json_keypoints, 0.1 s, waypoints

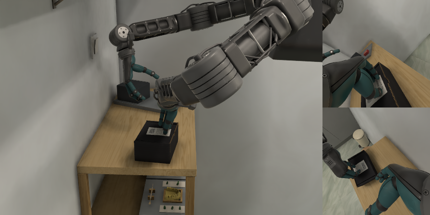R 491 -12 1053, -79 -18 -59, 39 59 -71, 83, tips 14 -2 125, 21 96 126, 4 96 125, -13 96 122. L 388 114 950, 23 -7 -97, -8 99 -9, 25, tips 14 -27 124, 21 -67 126, 4 -67 125, -12 -68 121. Base. Camera 86 1262 1473, 25 -90 -35, -96 -27 -1
{"right": {"points": [585.5, 10.4, 1123.3, 470.9, -42.0, 1088.9, 511.1, 18.8, 1016.3], "thumb": [14.4, -2.0, 124.5], "index": [21.4, 95.7, 125.9], "middle": [3.7, 95.9, 125.5], "ring": [-12.6, 95.9, 121.8]}, "left": {"points": [360.2, 122.6, 1066.0, 386.5, 136.7, 947.6, 390.0, 92.2, 951.6], "thumb": [14.4, -27.2, 124.2], "index": [21.0, -67.0, 125.7], "middle": [3.7, -66.9, 125.4], "ring": [-12.1, -67.6, 121.4]}, "base": [0.0, 0.0, 0.000]}

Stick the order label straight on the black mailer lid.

{"right": {"points": [585.9, 10.1, 1122.3, 471.2, -41.9, 1088.3, 510.7, 18.8, 1016.0], "thumb": [14.5, -1.9, 124.6], "index": [21.4, 95.8, 125.9], "middle": [3.8, 96.1, 125.5], "ring": [-12.5, 96.1, 121.8]}, "left": {"points": [361.2, 111.6, 1062.7, 386.7, 137.2, 945.9, 390.4, 90.4, 945.8], "thumb": [14.9, -25.8, 124.5], "index": [21.0, -67.2, 125.8], "middle": [3.6, -66.9, 125.4]}, "base": [0.0, 0.1, 0.000]}
